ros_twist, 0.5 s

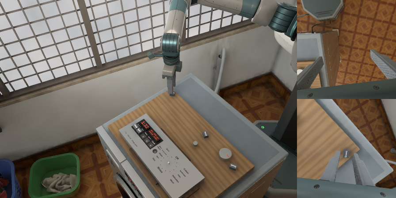R 580 -419 74, 0 0 -100, -84 -55 0, 34. L 509 261 268, 0 0 -100, 0 100 0, 128. Camera 1179 242 1049, -37 -53 -76, -76 64 -8

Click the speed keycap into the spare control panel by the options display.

right_twist: {linear: {x: -0.001, y: 0.005, z: -0.049}, angular: {x: 0.00, y: 0.00, z: 0.00}}
right_gripper: {position: 0.034}
left_twist: {linear: {x: 0.000, y: 0.000, z: 0.000}, angular: {x: 0.00, y: 0.00, z: 0.00}}
left_gripper: {position: 0.128}
